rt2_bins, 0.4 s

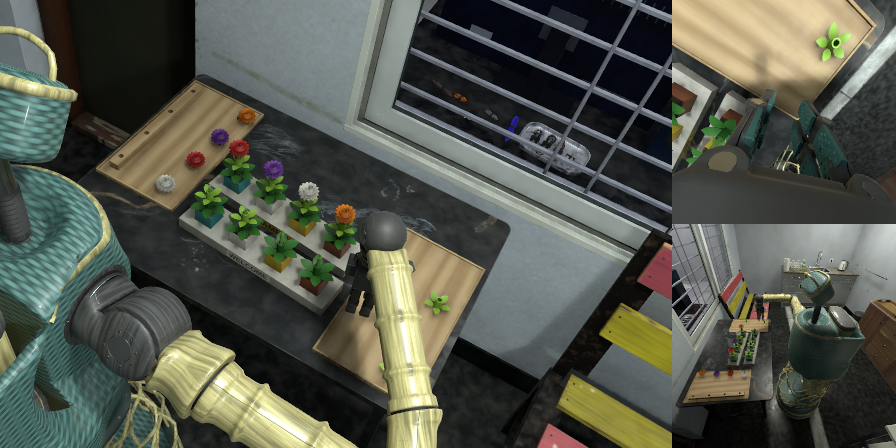R 451 -472 161, 0 1 -100, -96 -28 0, 32. Base. Camera -382 -664 1428, 60 20 -77, 48 -86 15

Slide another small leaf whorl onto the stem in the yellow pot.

0 114 65 89 128 128 128 182 128 128 128
